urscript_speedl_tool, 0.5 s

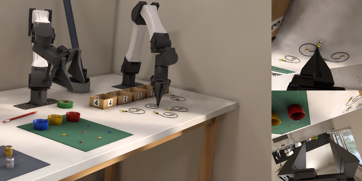R -179 346 1561, 85 43 -29, 40 -18 90, 75. L 136 457 1852, 1 94 -35, 100 0 4, 2. Camera 471, 2 22 98, 100 -9 0

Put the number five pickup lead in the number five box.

speedl(in_tool([0.000, 0.000, 0.000, 0.00, 0.00, 0.00]), a=5) # right
rq_move(0) # right
speedl(in_tool([0.002, -0.002, -0.014, 0.02, 0.04, 0.00]), a=5) # left
rq_move(255) # left
